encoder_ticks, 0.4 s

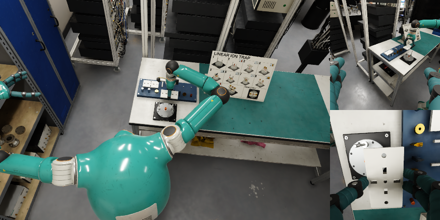R joints 76 90 -60 110 -81 89 -117, 414 -366 144, 1 -1 -100, 91 -40 1, 53, tips 0 -35 146, 12 35 147, -12 35 147. L joints 50 70 23 93 -57 93 -113, 419 318 450, 35 -87 -34, -92 -38 2, 126, tips 0 75 145, 12 -74 147, -12 -74 147. Torso joints 477. Base. Camera -393 -2 1272, 51 -22 -83, -32 -95 5
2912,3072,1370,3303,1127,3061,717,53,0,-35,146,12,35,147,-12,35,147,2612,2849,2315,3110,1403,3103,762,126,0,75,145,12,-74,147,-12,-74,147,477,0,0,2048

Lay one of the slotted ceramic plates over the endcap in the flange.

2897,3096,1381,3420,1135,3037,806,38,0,-18,142,12,22,145,-12,22,145,2612,2849,2314,3110,1403,3103,762,126,0,75,145,12,-74,147,-12,-74,147,477,0,0,2048
